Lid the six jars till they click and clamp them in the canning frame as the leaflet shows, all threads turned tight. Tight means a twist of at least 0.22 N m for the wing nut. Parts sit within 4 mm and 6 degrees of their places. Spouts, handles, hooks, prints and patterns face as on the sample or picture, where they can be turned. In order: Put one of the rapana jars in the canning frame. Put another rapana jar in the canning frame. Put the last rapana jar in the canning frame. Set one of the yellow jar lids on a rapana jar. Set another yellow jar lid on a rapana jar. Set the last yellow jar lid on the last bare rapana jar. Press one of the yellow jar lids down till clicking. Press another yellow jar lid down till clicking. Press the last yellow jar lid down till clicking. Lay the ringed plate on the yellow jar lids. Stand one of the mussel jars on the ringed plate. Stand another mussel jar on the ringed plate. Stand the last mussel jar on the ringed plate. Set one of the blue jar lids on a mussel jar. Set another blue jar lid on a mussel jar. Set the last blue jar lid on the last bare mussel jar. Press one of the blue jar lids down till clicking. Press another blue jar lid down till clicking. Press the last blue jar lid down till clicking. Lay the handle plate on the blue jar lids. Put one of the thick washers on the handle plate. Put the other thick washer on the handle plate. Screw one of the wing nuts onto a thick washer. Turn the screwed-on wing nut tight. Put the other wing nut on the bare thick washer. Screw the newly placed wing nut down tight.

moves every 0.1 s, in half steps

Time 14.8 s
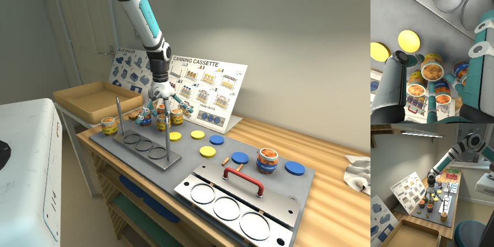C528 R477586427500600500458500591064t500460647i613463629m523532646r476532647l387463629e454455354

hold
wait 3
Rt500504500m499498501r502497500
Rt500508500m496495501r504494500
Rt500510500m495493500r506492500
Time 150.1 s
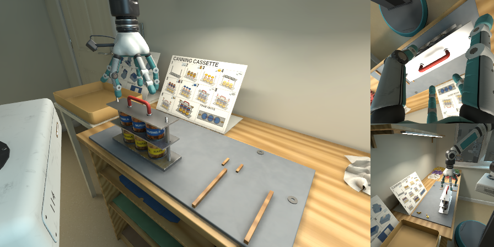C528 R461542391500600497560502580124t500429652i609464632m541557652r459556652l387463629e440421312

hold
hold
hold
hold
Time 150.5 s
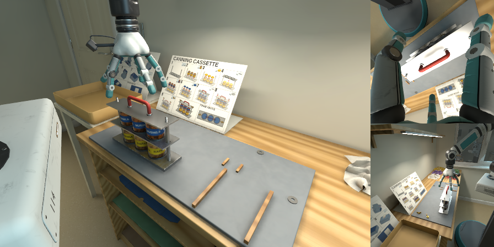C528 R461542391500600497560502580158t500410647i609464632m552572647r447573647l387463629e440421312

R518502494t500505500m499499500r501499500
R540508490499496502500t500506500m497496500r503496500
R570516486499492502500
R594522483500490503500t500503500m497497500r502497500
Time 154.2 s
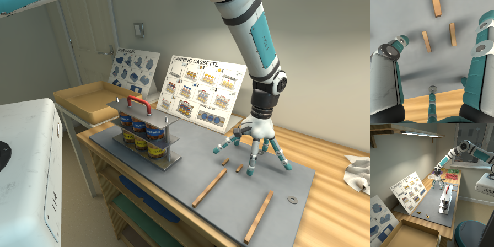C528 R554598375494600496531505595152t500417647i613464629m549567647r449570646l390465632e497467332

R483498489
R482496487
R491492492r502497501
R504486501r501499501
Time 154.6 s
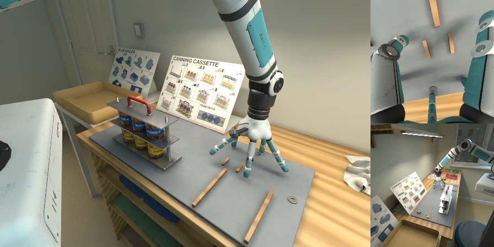C528 R551598374494600496531505595150t500417647i613464629m549567647r451567647l390465632e496464331

R509480502
R504480501r500501500
R503486500
hold
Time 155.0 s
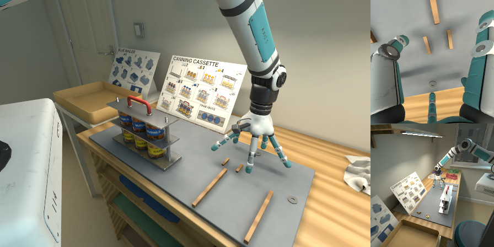C528 R552594375494600496531505595150t500417647i613464629m549567647r452567647l390465632e495463331

hold
hold
Rt500503500m499498500r501498500l497499497
R501496498500502500500t500507500m497495500r503495500
R503496500t500510500m495493500r505492500
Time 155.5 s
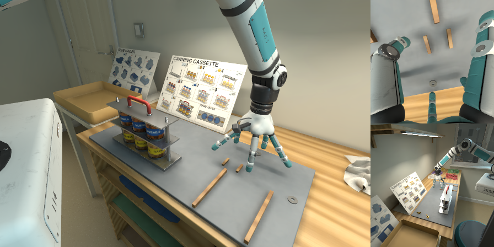C528 R553594375494600496532506595141t500422647i613464629m547564647r454564647l390465632e495464331

R504496501501504498500t500510500m494492500r506491500
R504496501501506498500t500507500m494492500r506491500
R506494502500506497500t500505500m494491500r506491500
R507494504500506497500t500504500m494491500r506491500
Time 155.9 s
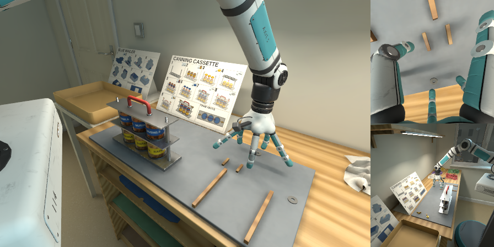C528 R554593376495600496535505593118t500431647i613464629m539554647r461553647l390465632e495464331

R508494506501508498500t500505500m494492500r507491500
R508494506501510498500t500507500m493491500r507491500
R510494506501510498500t500508500m493491500r507491500
R512496508501510498500t500508500m493491500r507491500
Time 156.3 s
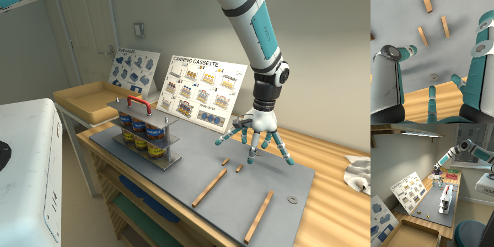C528 R556593378496600497542504591096t500439647i613464629m532544647r469543647l390465632e496465332

R513498509501510498500t500508500m493491500r507491499
R513500509503512497500t500508500m493491496r507490495
R512500508503512497500t500509500m493490492r507490491
R513500506501512498500t500510500m493491488r507491488
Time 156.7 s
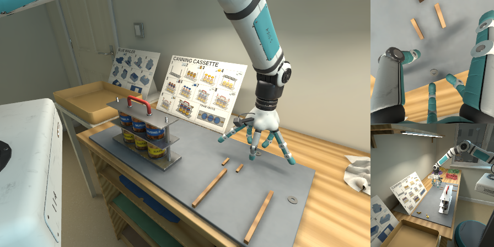C528 R559593380498600499550502587069t500450647i613464629m523532642r478530641l390465632e497467332

R512502508500512497500t500511496m494491489r506492490
R512504508500510497500t500511492m494492493r506492494
R510504506501508498500t500511489m498497497r502497498
R507504504501508498500t500511489m498497499r502497499
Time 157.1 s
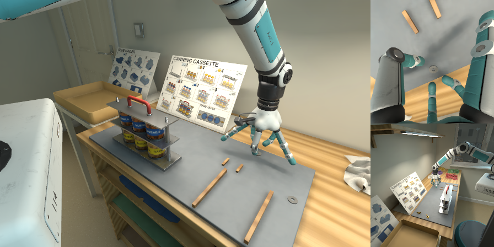C528 R562594382499600499556502583047t500464638i613464629m517524633r483523633l390465632e498470333

R506502502501506498500t500511493m498497499r502498499
R506502502501506498500t500507498m499499499r501499499
R506502502501506498500t500499502i498500502m497497498r503496498l498499498
R504502501501504498500t500494502i500500499m499499500r500499500l497499497
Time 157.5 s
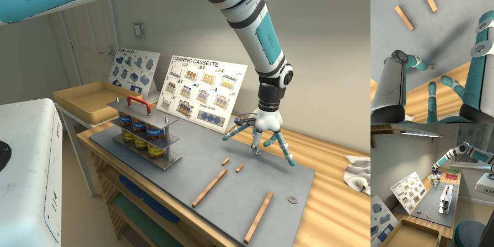C528 R564595383500600499560501580038t500470635i612463630m515521632r485521632l390464632e498471334

R503500503501502498500t500499499m499499501r500499501
R502500501t500505498
R501500498500502500500t500505498
Rt500504499
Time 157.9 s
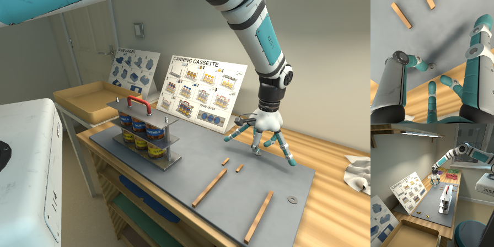C528 R564596384500600500561500579036t500473633i609465633m515521633r485521633l390464632e498472334

Ri502499498l496499496
hold
Rt500501500
R498500499
R500514497i504499496
R498528496
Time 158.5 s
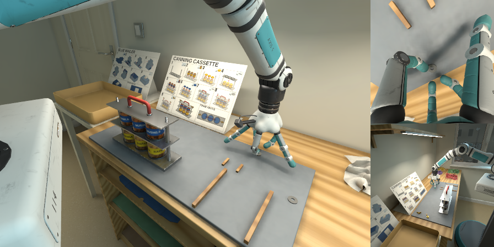C528 R564598384500600499561500579035t500474633i608465633m515521633r485521633l390464632e499473334

R498534496
R500528497503500500500
R500516497
Ri502499498
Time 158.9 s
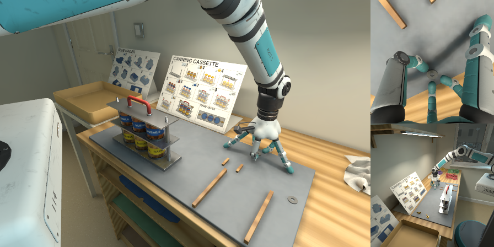C528 R564603384500600501561500579035t500474632i608465633m515521633r485520632l390464632e500477335

Ri503499497
hold
Ri504499496
R500500497r500501500
Ri505499495
R500498497
Ri504499496
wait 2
Rt500503500m498497500r502497500l498499498
Rt500505500m497496500r503496500
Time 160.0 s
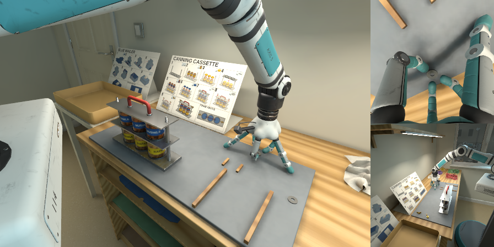C528 R564603384500600501561500579033t500476632i609465633m514520633r486520632l390464632e500477335

Rm497496500
Rt500504500m497496500r503496500
Rt500504500m497496500r503496500l498499498
Rt500504500m497496500r503496500
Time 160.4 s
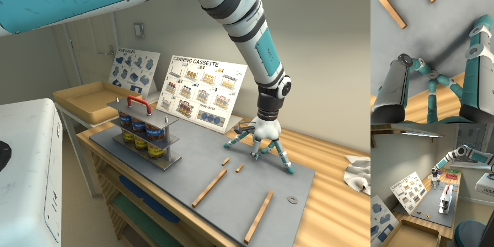C528 R564603384500600501561500579021t500481632i609465633m511515633r489515633l389464631e500477335

Rt500504500m497496500r503496500
Rt500504500m497496500r503496500
R497500497t500501499m499499499r500499499
Rt500503497i501499499m498497497r502497497l502501502
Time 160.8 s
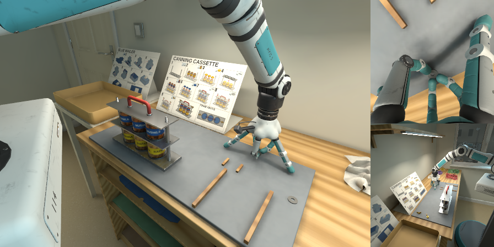C528 R564602384500600501561499579018t500483633i609465633m510514634r490514633l388464630e500477335

R494492498i498500501m498497496l505502504
R488474495i497501503l507502506
R471448494500498500500t500503498i496501503m498497498l506502505
R445428490500494500500l506502505
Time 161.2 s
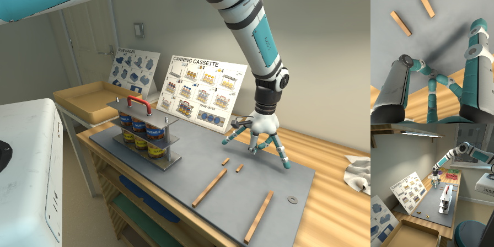C528 R560595383500600500560500580017t500483632i604466637m510513632r490514633l395466636e498471334

R428418489500492500500i498501501l505502504
R417418487500490500500i497501502
R412420486499490502500i496502503l501500500
R411420484499490502500i495502503
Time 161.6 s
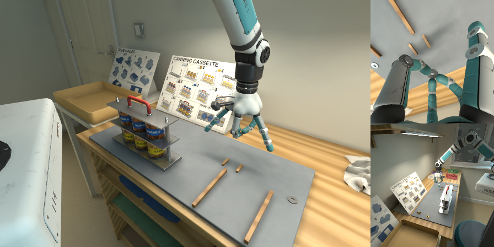C528 R541578380501600500554499584017t500483632i600467639m510513633r490513633l399467639e485450330

R411420484499492502500l501500501
R408422485499492502500l504502503
R405426485499490502500i496501502
R402430485500490503500l499500499
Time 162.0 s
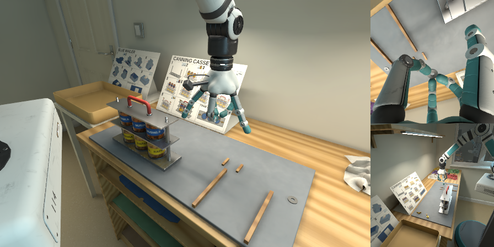C528 R521562377501600500548499588017t500483632i596469642m510513633r490513633l404469643e470434322

R398440484500488503500
R392450482499488502500
R391466483500488500500
R394486483502490501500
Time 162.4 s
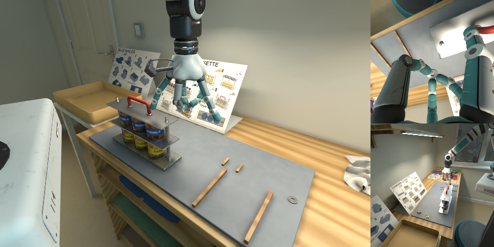C528 R498553374501600501540499591017t500483632i594469643m510513633r490513633l402469641e454424312

R411498484500492503500
R438502489499494502500
R465502494499496502500
R486500498
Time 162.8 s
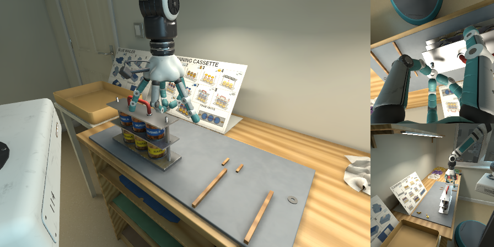C528 R486553372500600500537500593017t500483632i594469643m510513633r490513633l402468641e447421308

R497500497
hold
hold
R500514497
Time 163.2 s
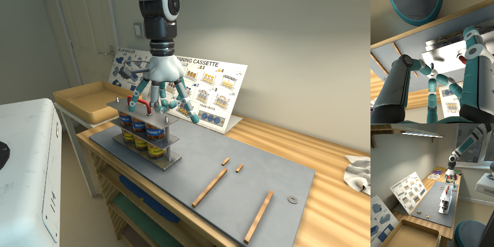C528 R486554372500600500537500593017t500483632i594469643m510513633r490513633l402468641e447421308

R500530497
R500532497
R498522499
R500510497
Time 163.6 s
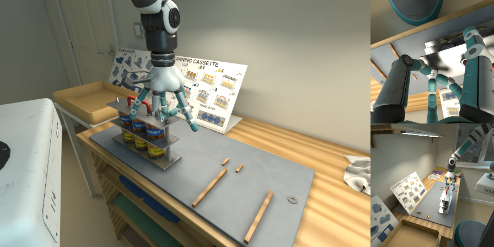C528 R486560372500600500537500593017t500483632i594469643m510513633r490513633l402468641e450423312

R500502497
hold
hold
R500504497
R500512497
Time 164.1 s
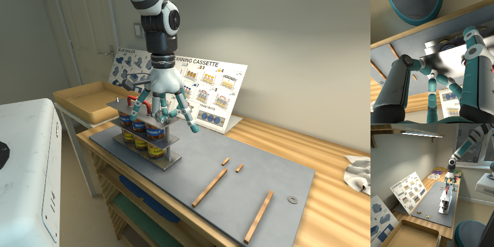C528 R486561372500600500537500593017t500483632i594469643m510513633r490513633l402468641e450423313

R500514497
R498512499
hold
hold
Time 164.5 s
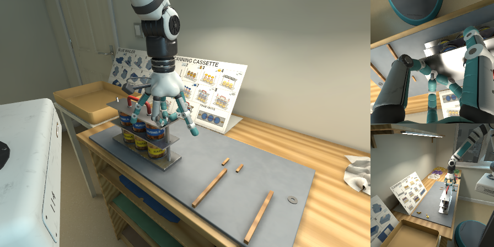C528 R486563372500600500537500593017t500483632i594469643m510513632r490513632l402468641e451424314

Rm498499499r501498499l497499498
Rt500501500m499500500r500499500l499500499
Rt500499500m500501500r500501500l501500500
Rm501501500l501500500
Rt500498500r499501500l498499499
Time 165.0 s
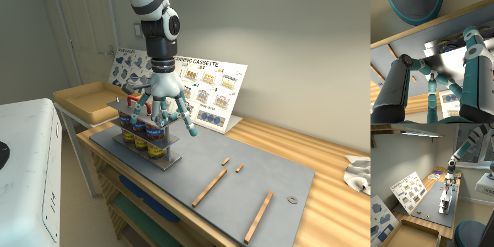C528 R486563372500600500537500593019t500482632i594469643m510514632r490514632l406470644e451424314

R500500497t500498500m501501500r499502500
Rt500496500i501500499m503503500r497503500l495498497
Rt500492500i507498496m505507500r495507500l492498495
Rt500491500i512496493m505507500l488496491
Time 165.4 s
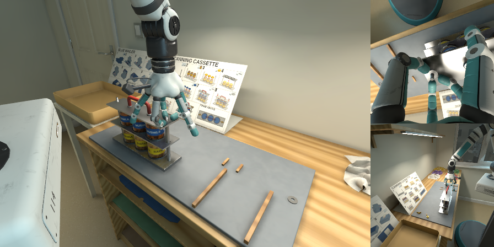C528 R486563372500600500537500593029t500476632i597468641m513517632r487518632l401468640e451424314

Rt500492501i514495490m503505501r497504501l492497494
R501494496i511496491m501502501l490496491
R504476495i505498496l493498493
R513460490500502500500t500498500i506498494l493498494
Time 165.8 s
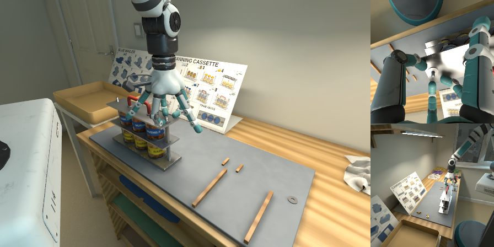C528 R487560372500600500537500593038t500470633i608465634m515521633r485521633l393465634e451424313

R552466473500510500500t500502500
R590486456500518500500
R614504447500522500500
R618514445500522500500t500502499m499499499r501499499
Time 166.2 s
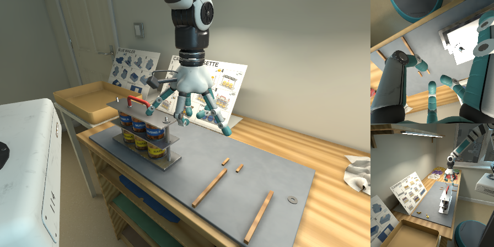C528 R507558363499600500549500587036t500472633i612463629m515521633r485521633l388464630e456424310

R615524445501522498500t500502500m500500499r499500500
R614536447500524497500t500502500m500500499r499500500
R611546447498522499500m500500501
R607552449498522499500m500500501
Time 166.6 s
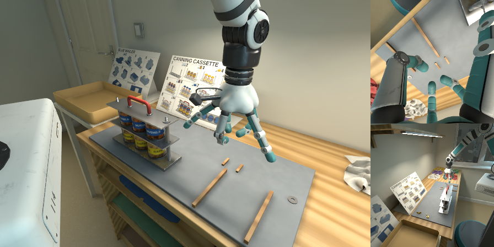C528 R531567352499600500563501577035t500474633i612463629m515521632r485520633l388464630e471430311

R605556450500522497500
R605558448500522497500
R607558449500520497500
R604560452500520497500
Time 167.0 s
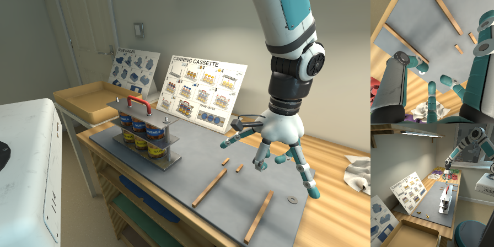C528 R555579342499600500575500566035t500474633i612463629m515521633r485520633l388464630e488442311

R596566455500520497500
R582570459501516498500
R552562473501510498500
R524546487498506499500
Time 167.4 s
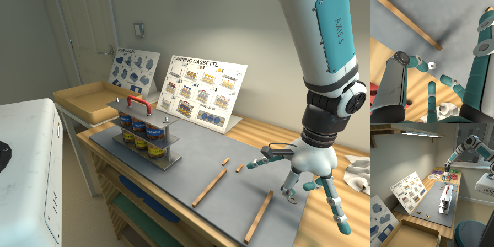C528 R570593334499600501581500558035t500474633i612463629m515520633r485520633l388464630e502456309

R508524497r501500500
hold
hold
R497498500501500498500
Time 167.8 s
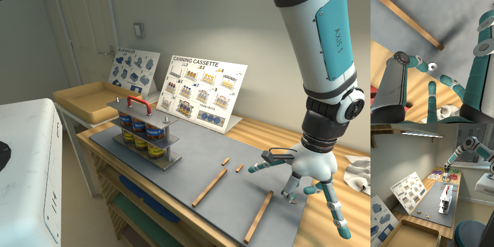C528 R570595334500600500582500558035t500474633i612463629m515520633r485520633l388464630e504459310

hold
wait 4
R499498502
hold
R498498499
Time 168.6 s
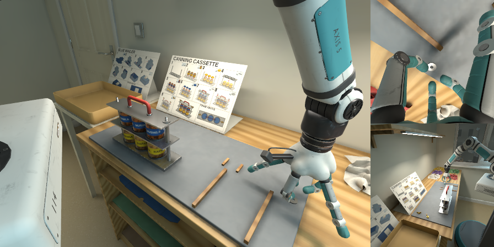C528 R570595335500600500582500558035t500474633i612463629m515520633r485520632l388464630e504459310

hold
hold
R498514499
R498532499
R498536499
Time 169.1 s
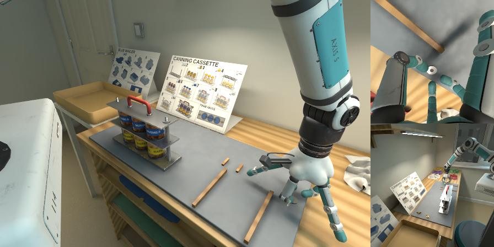C528 R570600335500600500582500558035t500474633i612463629m515520633r485520632l388464630e505461311

R498528499
R497516497
hold
hold
Rt500503500m498497500r502497500
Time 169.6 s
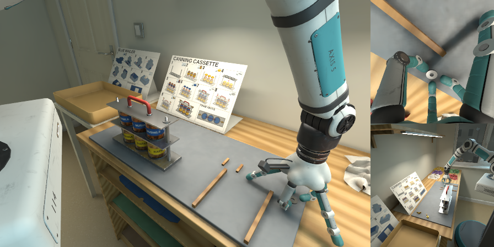C528 R570603335500600500582500558034t500475632i612463629m515520633r485520632l388464630e506464311

Rt500505500m497496500r503496500
hold
Rt500504500m497496500r503496500
Rt500504500m497496500r503496500
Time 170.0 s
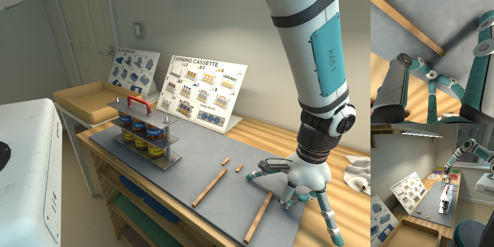C528 R570603335500600501582500558024t500480632i612463629m512517633r488516632l388464630e506464311

Rt500504500m497496500r503496500
Rt500504500m497496500r503496500
Rt500504500m497496500r503496500
Rt500499500m497496500r499500500
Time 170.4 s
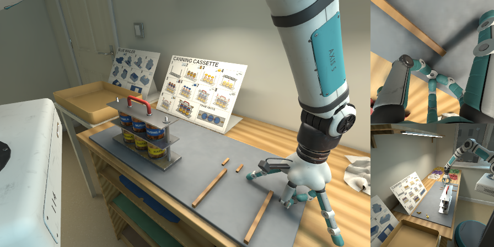C528 R570603335500600501582499558018t500483633i612463629m509513633r490514633l388464630e506464311

Rt500501498i500500501m499499498r501498498
Rt500504497i498501503m498498497r502497497l503501502
Ri494502505l506502505
R493490499t500504498l507502506
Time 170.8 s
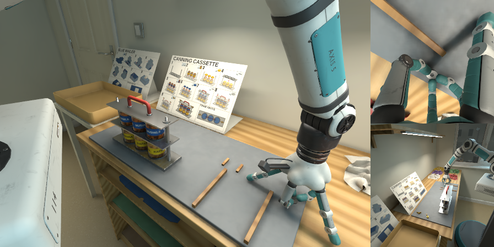C528 R570603335500600500582500558017t500483632i609465633m509513632r490514632l394466635e506464311

R486474504i493502506l504501503
R467452517i496501503l502500501
R444434531
R424428543
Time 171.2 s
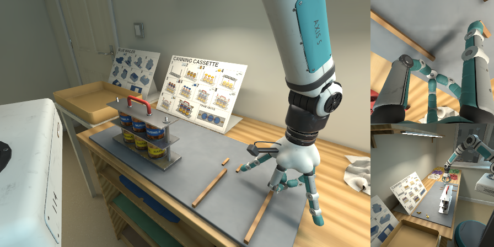C528 R561592340500600500582499558017t500483632i600467640m509513632r490514632l401467641e500455312

R413430549
R412432551499502502500
R412432551
R410432550l496499497
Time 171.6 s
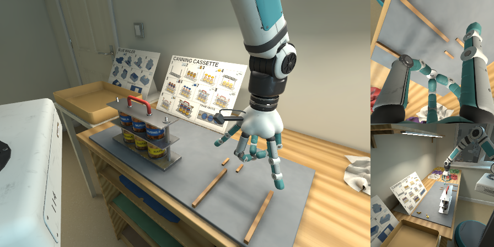C528 R542577351500600500582500557017t500483632i599467640m509513632r490514632l402468641e485441315

R410432550
R409434551
R409434551502502501500
R408442553
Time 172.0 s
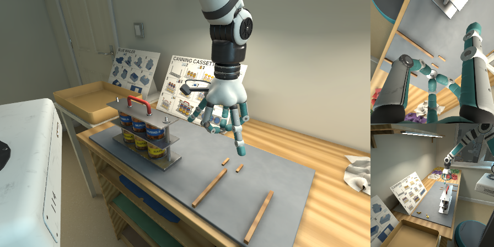C528 R522563363501600500583499556017t500483632i599467640m509513632r490514632l402468641e469430314

R404454555
R400462556
R398466558
R397468559
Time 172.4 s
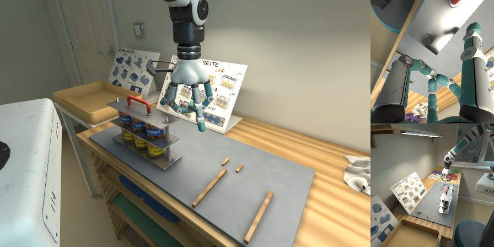C528 R500555376501600500583499556017t500483632i599467640m509513632r490514632l402468641e456425314

R397468559500502503500
R397470559
R397474559
R397480559
